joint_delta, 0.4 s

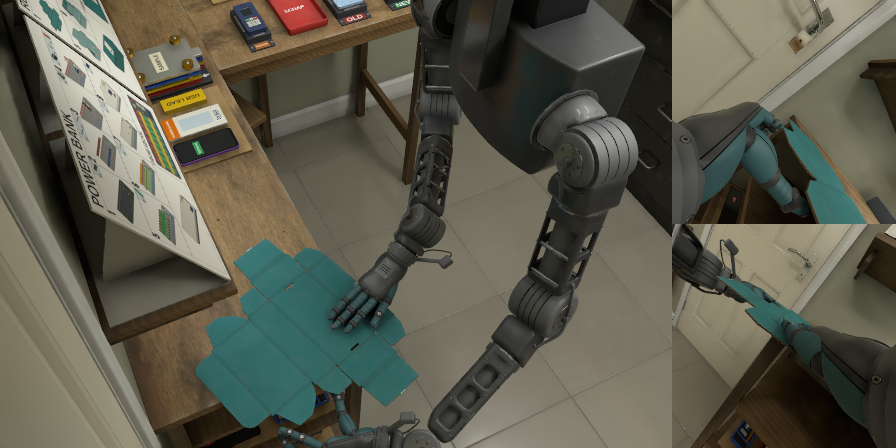R joints -11 2 -54 100 -48 -46 49, 362 120 749, 35 13 -93, 87 32 37, 32, tips 55 103 75, 27 145 95, 3 156 99, -18 147 95. L joints 7 12 13 61 114 -54 -25, 574 273 783, 33 -94 -4, -95 -33 -1, 96, tips 15 19 119, 21 -106 124, 4 -109 124, -12 -109 120. Torso joints 358. Base. Camera 769 797 2110, -26 -54 -80, -90 43 0

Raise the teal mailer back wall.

R502498502492517493489485t499501500i500498502m502496504r500497503 L471517434602483590571492t500483505i500515504m500509503r500511501 T499 B500500500
